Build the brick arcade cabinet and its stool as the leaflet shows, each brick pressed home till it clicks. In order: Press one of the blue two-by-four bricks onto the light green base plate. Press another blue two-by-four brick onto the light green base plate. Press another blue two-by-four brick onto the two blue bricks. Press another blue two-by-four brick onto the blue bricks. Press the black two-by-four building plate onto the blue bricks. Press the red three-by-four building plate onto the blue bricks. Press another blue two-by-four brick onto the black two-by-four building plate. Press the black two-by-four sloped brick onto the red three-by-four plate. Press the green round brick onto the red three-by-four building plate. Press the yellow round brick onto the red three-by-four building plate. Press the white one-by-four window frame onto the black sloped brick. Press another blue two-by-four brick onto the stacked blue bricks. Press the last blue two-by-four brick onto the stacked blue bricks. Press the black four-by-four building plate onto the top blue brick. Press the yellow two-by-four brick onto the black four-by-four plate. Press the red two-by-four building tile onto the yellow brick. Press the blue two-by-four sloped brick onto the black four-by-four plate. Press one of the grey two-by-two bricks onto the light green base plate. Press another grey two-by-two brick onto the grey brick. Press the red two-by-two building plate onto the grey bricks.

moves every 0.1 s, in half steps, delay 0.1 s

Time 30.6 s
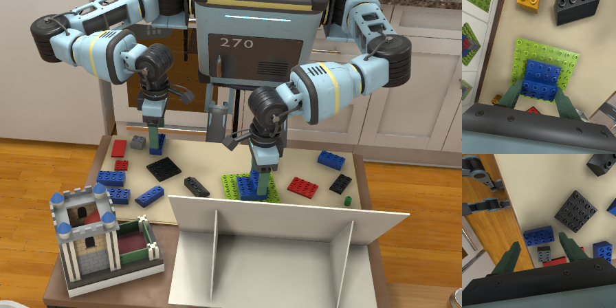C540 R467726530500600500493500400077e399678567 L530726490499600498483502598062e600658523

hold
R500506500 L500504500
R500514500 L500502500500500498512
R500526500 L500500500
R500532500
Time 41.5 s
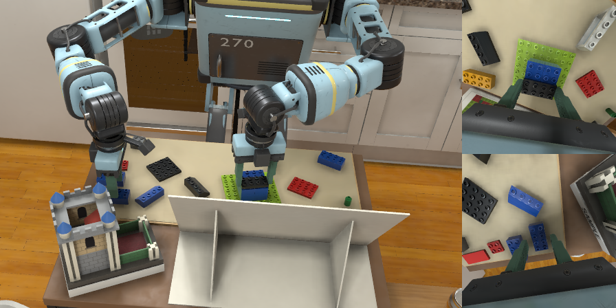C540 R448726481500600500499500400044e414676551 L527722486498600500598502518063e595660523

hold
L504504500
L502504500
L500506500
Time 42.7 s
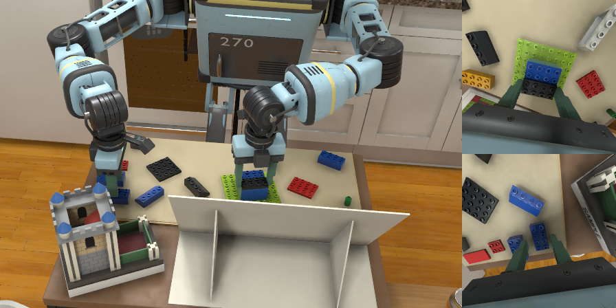C540 R448726482500600500499500400044e414676551 L527723486498600499598502518063e595660523

L500508500
hold
hold
hold
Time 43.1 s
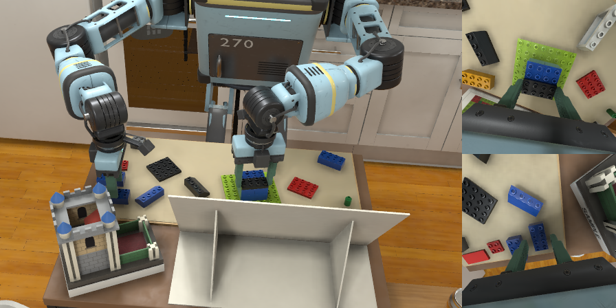C540 R448726481500600500499500400044e414676551 L527723486498600500598502518063e595660523

hold
L500504500
L500500500500500500512
hold
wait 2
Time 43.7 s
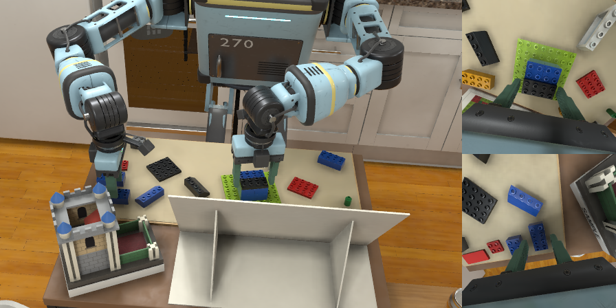C540 R448726481500600500499500400044e414676551 L527723486498600500598502518075e595660523

L500498500
L500490500
L502480500500502500500
L516466503500510500503
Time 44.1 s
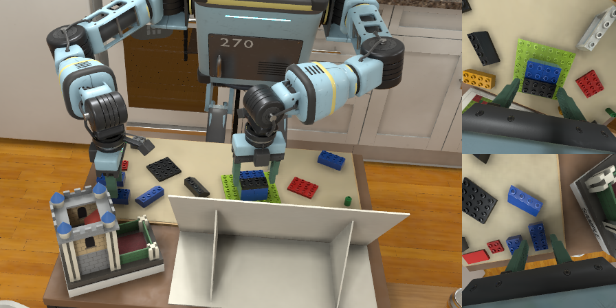C540 R448726481500600500499500400044e414676551 L528720487498600500599502516075e596659523

L537460509500522500500e542470507
L569474519500538500500
L593496524498550500500
L600518527500554500500
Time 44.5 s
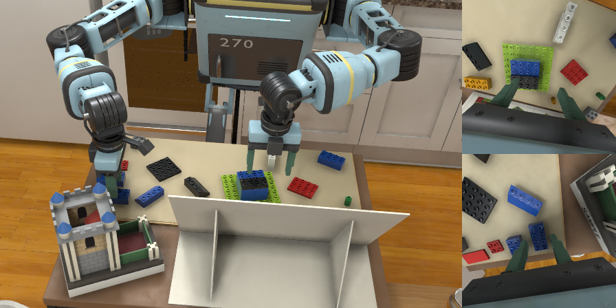C540 R448726481500600500499500400044e414676551 L541715490498600499600502491078e610655525

L597536525500554498500
L571550519500546498500e563518520
L541554511500534500500
L518542503500520500500
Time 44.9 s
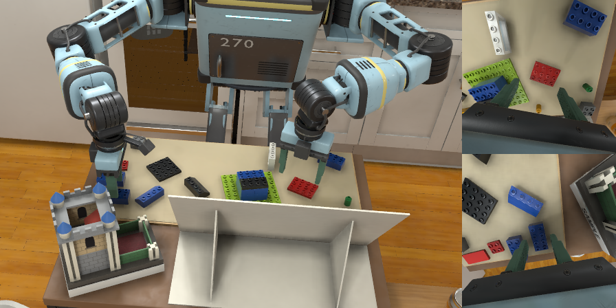C540 R448725481500600500499500400044e414675551 L557725494498600499591501458078e625659529

L506530502500510498500
L502514500
L500506500500502500500
hold
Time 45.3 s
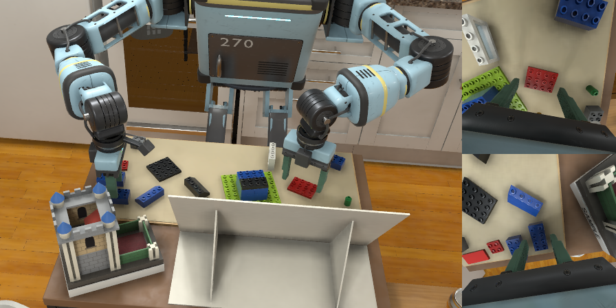C540 R448726481500600500499500400044e414675551 L557729494499600499588501453078e625662529

hold
hold
L502510500502500500500
L504522500504500500500
L504528500
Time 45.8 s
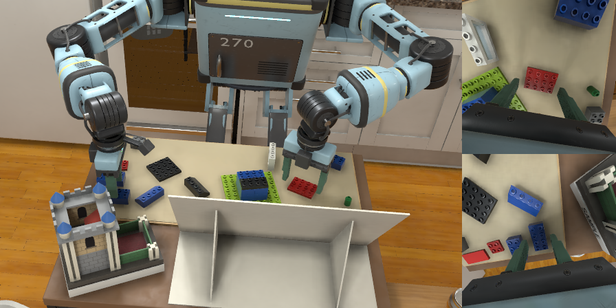C540 R448726481500600500499500400044e414675551 L558732494499600501588502453078e625663529

L500524500502500500460
L498516500500500500460
L500506500500500500460
L500504500500500500490
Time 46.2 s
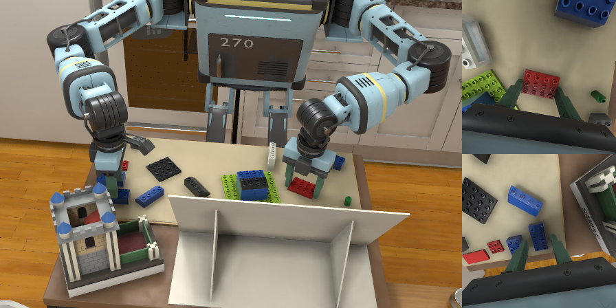C540 R448726481500600500499500400044e414675551 L558734494499600501589501453063e625665529

L500502500500500500490
L498494500500500500490
L496480502500498500500
L487456507500488500500
L473440514500474500500e488462497
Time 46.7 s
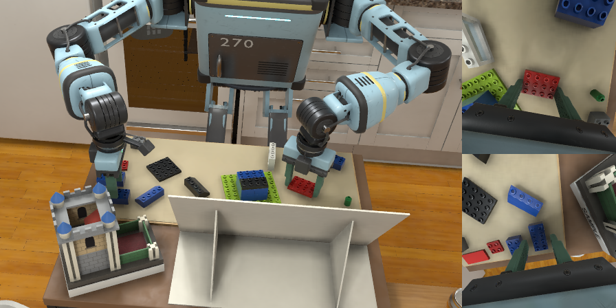C540 R448726481500600500499500400044e414675551 L557730494499600501590502457063e625663529

L446430522500460500500
L424430523500448500500
L405450510502442500500
L396476493502444500500
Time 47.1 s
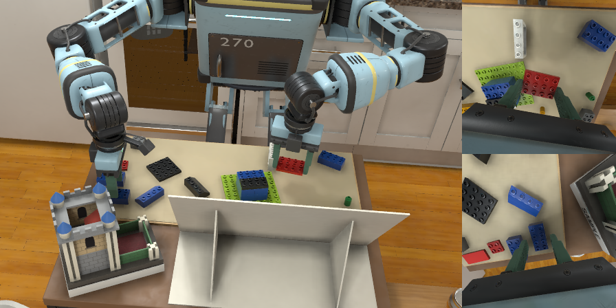C540 R448726481500600500499500400044e414675551 L544717498498600500599502486063e614655526

L407504486500454500500e405496481
L429520485500468500500
L461524491500482500500
L488522497
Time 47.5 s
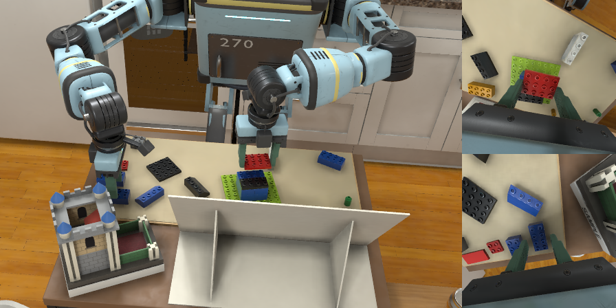C540 R448726481500600500499500400044e414676551 L526718496499600501598501518063e598656523

L500516500
L502506500498500502500
hold
L500500500
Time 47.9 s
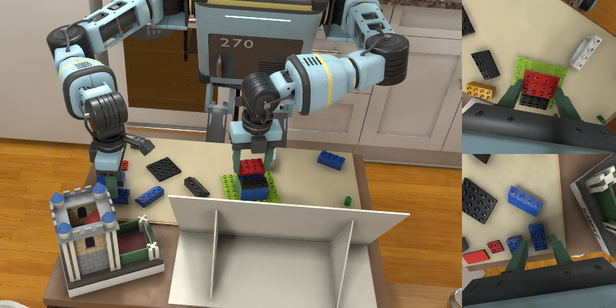C540 R448726481500600500499500400044e414676551 L526720496498600500598502518063e598657523

hold
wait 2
L500504494
L501508490502502500500
L501510492
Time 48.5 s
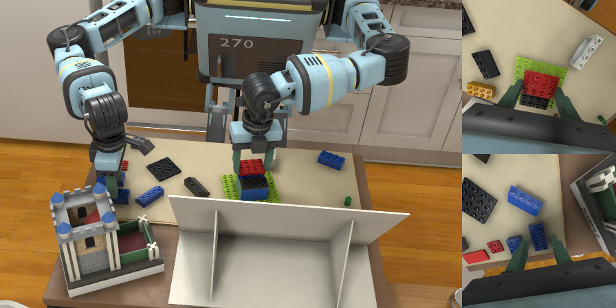C540 R448726481500600500499500400044e414676551 L526721495498600500598502518063e598658523

L500508496
L500506498
L500504498
hold
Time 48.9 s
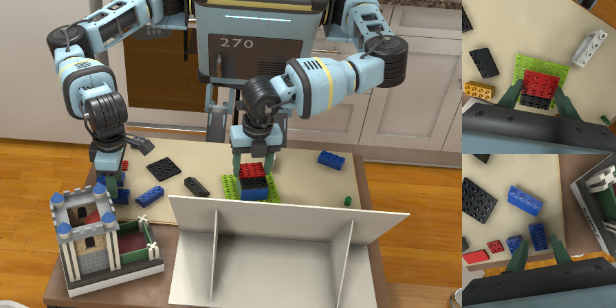C540 R448726481500600500499500400044e414676551 L526722494498600501599502517063e597659523

L502504500
L502504502
hold
L500504504
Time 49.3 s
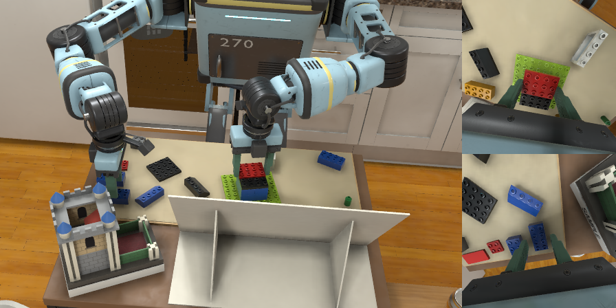C540 R448726481500600500499500400044e414676551 L526722494498600501598502517063e598658523

L498504502
L496504500
hold
L498504500
L500506500
L500512500
L500520500
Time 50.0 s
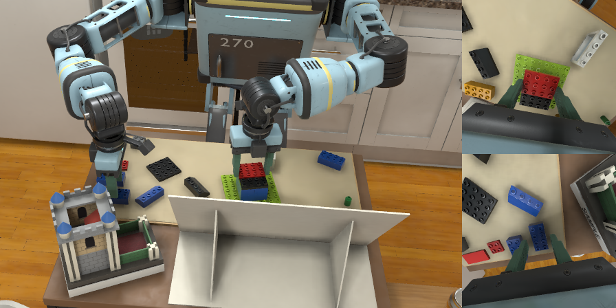C540 R448726481500600500499500400044e414676551 L526722494498600501598502517063e597659523

L500532500
L500542500
L500540500
L500538500
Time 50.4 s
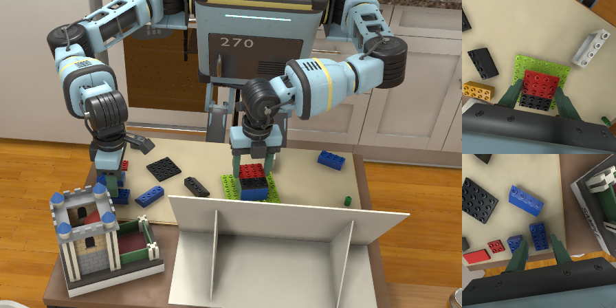C540 R448725482500600500499500400044e414676551 L526723494498600500598502517063e597659523

L500524500
L500512500e502498500
L500508500
hold
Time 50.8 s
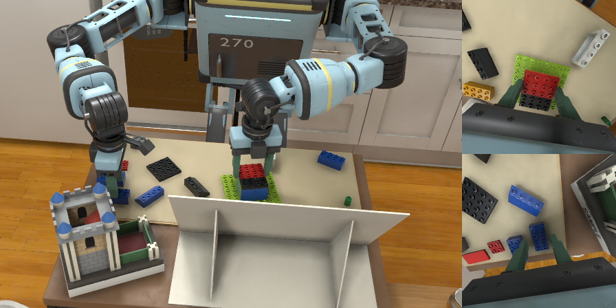C540 R448726481500600500499500400044e414676551 L526723494498600501598501517063e597658523

hold
hold
hold
R498508500 L500504500
R498516500500500502500e498498502 L500500500502500500512
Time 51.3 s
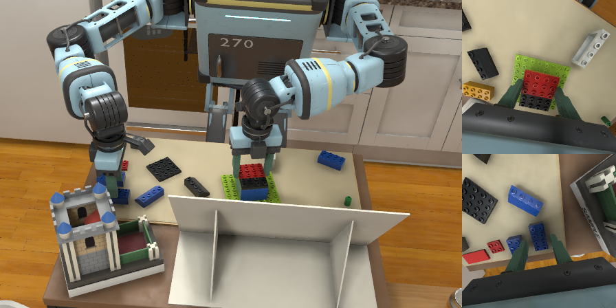C540 R448726481500600500499500400044e414676551 L526723494498600501598501517063e597658523

R498526500
R500532500
R500530502
R500520502500500500460
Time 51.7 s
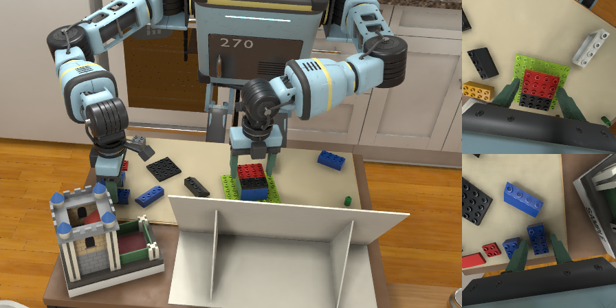C540 R448732481499600500499500400044e414677551 L526723494498600501598501517075e597659523

R500508500500500500460
R500502500500500500465
hold
L500498500
R500490500 L500488500
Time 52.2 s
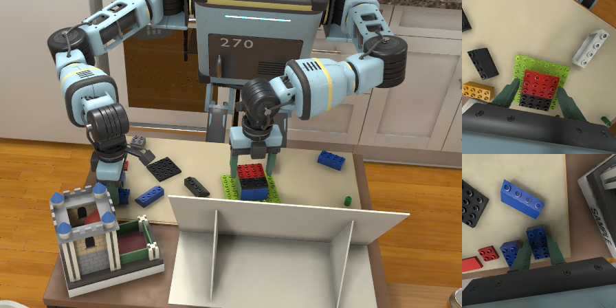C540 R448733481499600500499500400030e414678551 L526723494498600501598501517075e597658523

R502476500 L504478498500500500460
R516454499 L528470496500494500460
R538442503500498500500 L557468490500488500461
R574444505500494500500 L589482484500480500500e575484513
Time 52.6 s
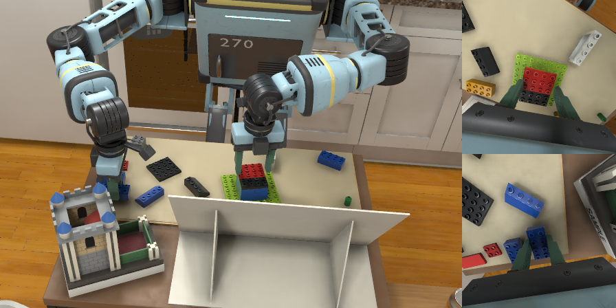C540 R450726481499600500499500400030e415675550 L530718493498600501598501520046e603656524

R602456507500492500500 L612506482500474500500e589494518
R620472508500492500500 L622520478500472500500e597508525
R624482509500492500500 L624526478502470500500e590514528
R626486511502490500500 L624526478502470498500e586512534
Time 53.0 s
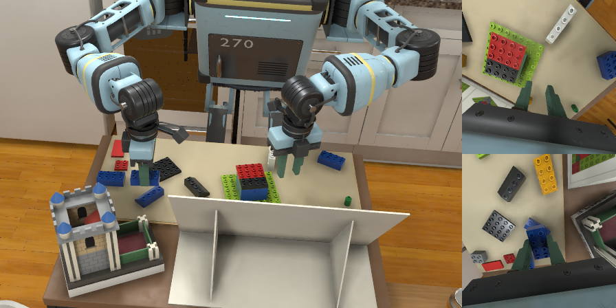C540 R476717483499600499505499400030e426672542 L557720488498600501591501541029e623656529

R626488511500490500500 L618526482500472498500e574512533
R626488509500492500500 L601524485500476498500e560512530
R626486509500492500500 L583518486500484500500e548510527
R624490509500492498500 L559514488500490500500
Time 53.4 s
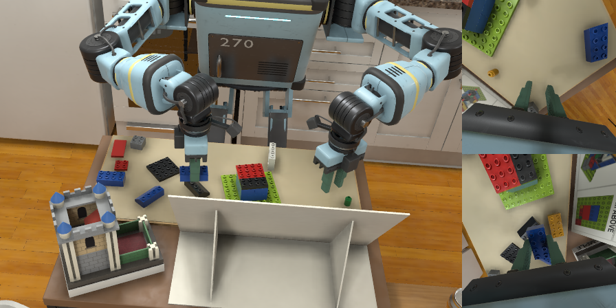C540 R500715485499600500511500401030e445671534 L578724485499600501583501556029e637659535

R620494508500492498500 L535508492500494500500
R604502507500494500500e585492490 L514504497
R582510508498496500500e567494495
R546518503 L500500500500500498500
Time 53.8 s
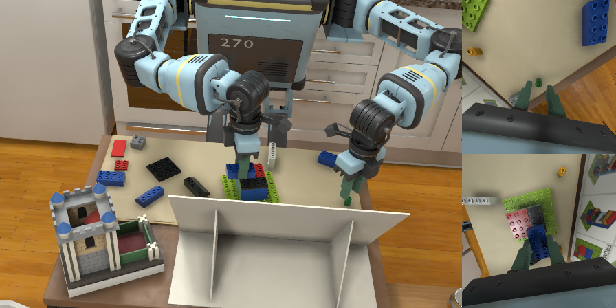C540 R524714486499600500516500401030e463669531 L584726484498600501581501559029e639659537

R516524501
R500516500
hold
hold
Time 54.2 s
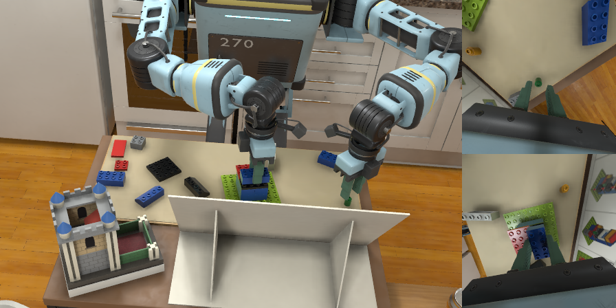C540 R528718487500600499517499401030e464671531 L584726484499600501581500559029e639659537

R500500500
hold
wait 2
R500504498500498500500
R500508498
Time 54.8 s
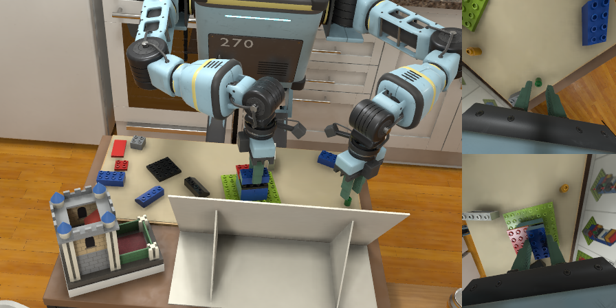C540 R528718486500600499517499401030e464671531 L584726484499600501581500559029e639659537

R502510500
R502510500500500498500
R500506498
hold
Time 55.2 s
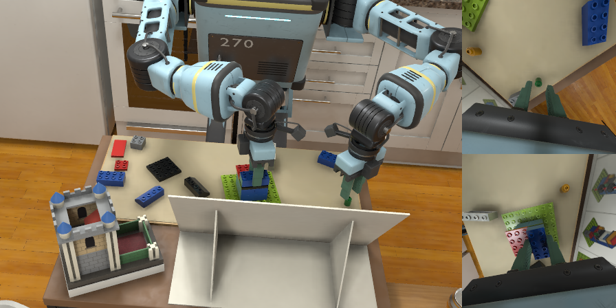C540 R528719486500600499517499402030e464672531 L584726484499600501581500559029e639659537

R502504498 L500500500
hold
R502504500
R502504502
R500504502
R498504502
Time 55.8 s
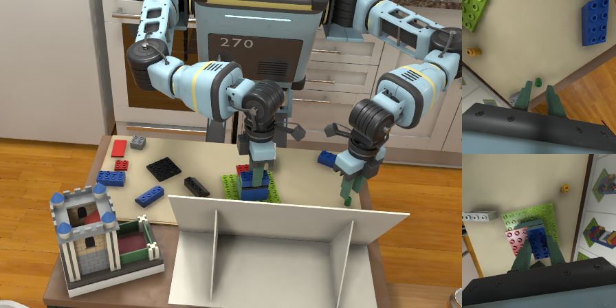C540 R528719486500600499517499402030e464672531 L584726484499600501581500559029e639659537

R498504500
R498504500502500500500
R500504500
R502506500
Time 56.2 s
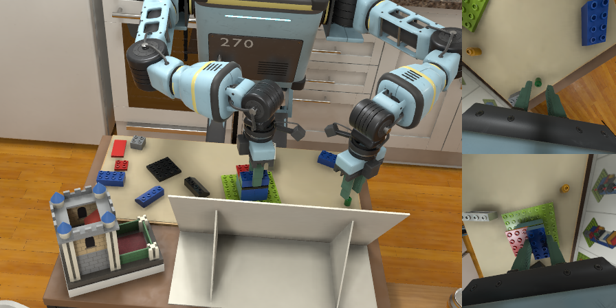C540 R528719486500600499517499402030e464672531 L584726484499600501581500559029e639659537

R500512500
R500520500
R500532500
R500542500
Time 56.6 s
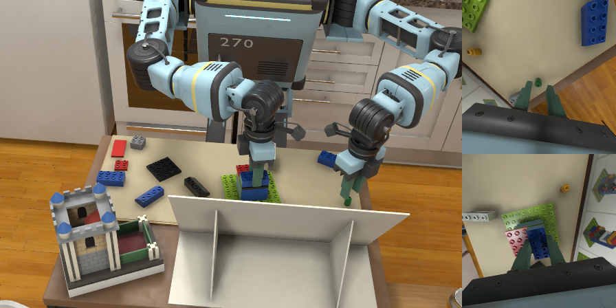C540 R528720486500600499517499402030e465673531 L584726484499600501581500559029e639659537

R500540500
R500536500
R500524500
R500510500
